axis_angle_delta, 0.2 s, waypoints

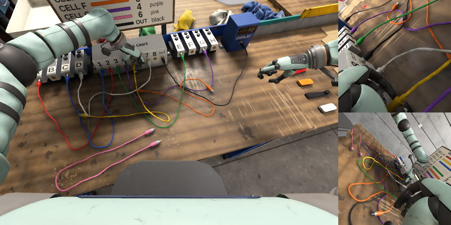R 431 -321 143, 4 29 -96, 14 94 30, 14, tips 14 21 91, 14 58 92, 5 36 62. L 585 158 44, -10 18 -98, -23 95 20, 10, tips 14 -23 90, 15 -55 92, 6 -37 57. Base. Head 0 57. Camera 112 -1 527, 45 0 -89, 0 -100 0

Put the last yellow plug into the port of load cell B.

right position: 0.1 0.0 0.0; gripper: 1.3; thumb: 0.0 0.0 0.0; index: 0.0 0.0 0.0; middle: 0.0 0.0 -0.1
left position: -0.7 -0.2 1.9; rotation: 0.87 -0.07 -0.48 0.5; gripper: 1.2; thumb: 0.0 0.2 0.0; index: 0.0 -0.3 0.0; middle: 0.0 0.0 0.4
base: 0.0 0.0 0.0
head: 0.2 -0.2
